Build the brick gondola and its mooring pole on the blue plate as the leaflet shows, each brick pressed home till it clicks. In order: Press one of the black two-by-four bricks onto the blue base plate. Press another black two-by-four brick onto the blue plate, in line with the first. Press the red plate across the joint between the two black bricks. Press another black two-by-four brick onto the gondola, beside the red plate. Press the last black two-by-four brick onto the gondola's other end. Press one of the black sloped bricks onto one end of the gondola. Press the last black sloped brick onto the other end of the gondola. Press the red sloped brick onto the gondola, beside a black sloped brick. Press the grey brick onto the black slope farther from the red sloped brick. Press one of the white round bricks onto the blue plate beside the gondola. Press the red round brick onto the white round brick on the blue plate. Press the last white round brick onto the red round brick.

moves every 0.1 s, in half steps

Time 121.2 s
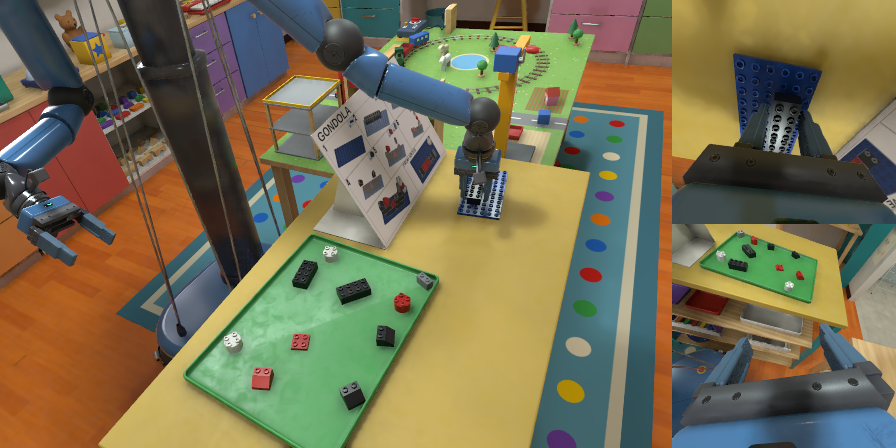C540 R363635407576553463480465409094e321599509 L562671468506599515407500537043e490574475

hold
L501496498
L502480501
L499464502
L499466504
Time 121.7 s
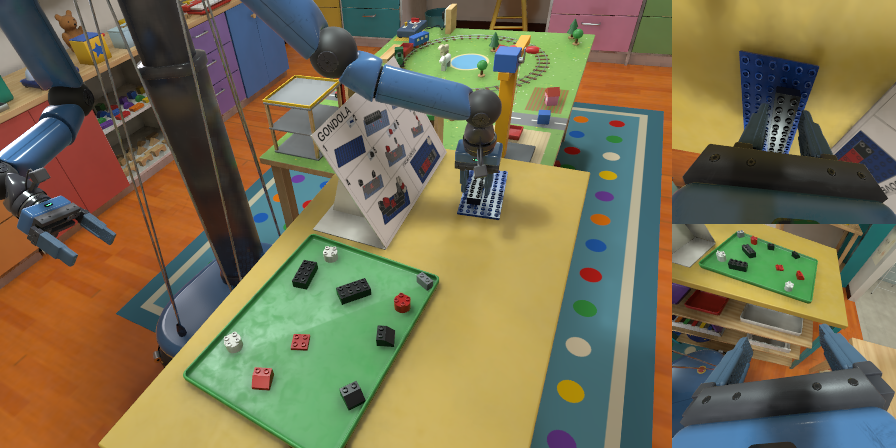C540 R363635407576553463480465409094e321599509 L562666468506599515407500537043e487578476

L501478508
hold
L500500503
L500500500500500500470
hold
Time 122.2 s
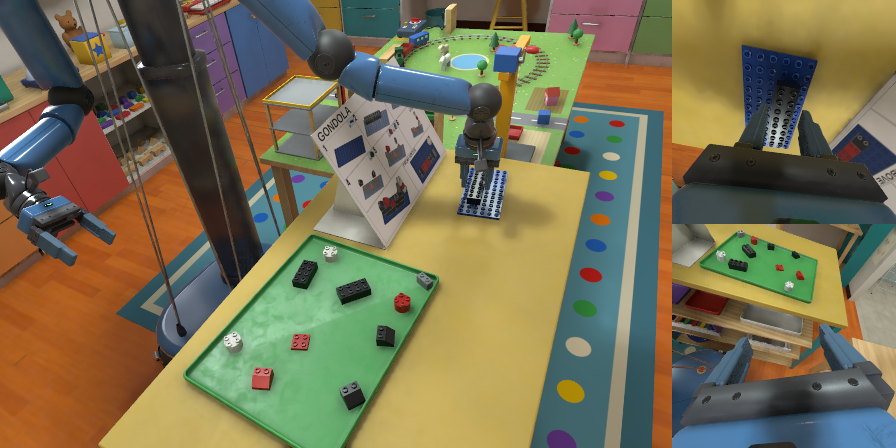C540 R363635407576553463480465409094e321599509 L562664469506599515407500537043e485579476

hold
hold
hold
hold
hold
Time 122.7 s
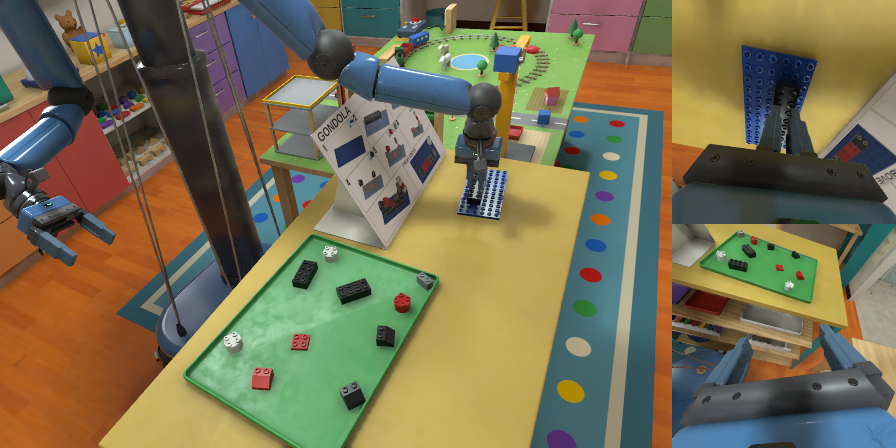C540 R363635407576553463480465409094e321599509 L562664469506599515407500537013e485579476

hold
hold
L499506502
L500514500
L502520501
L500522500500500503500
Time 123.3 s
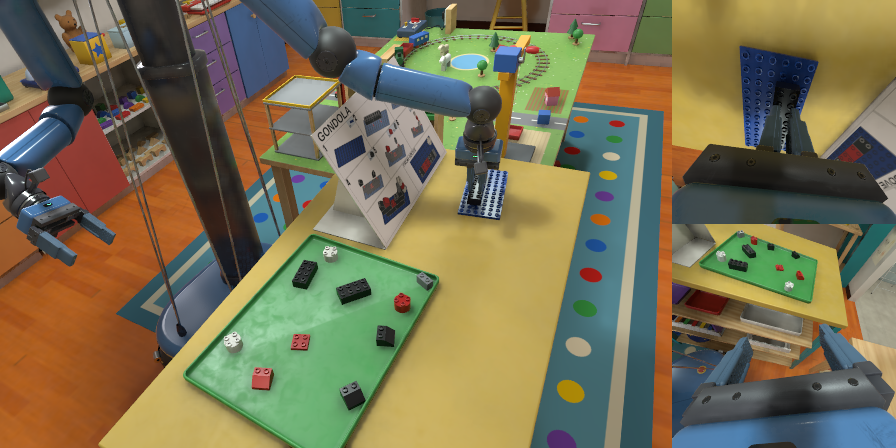C540 R362635407576553463480465409094e321599509 L563665469506599515407500537013e487578476

L499532502
L498538503500500503500
L497538500
hold
hold
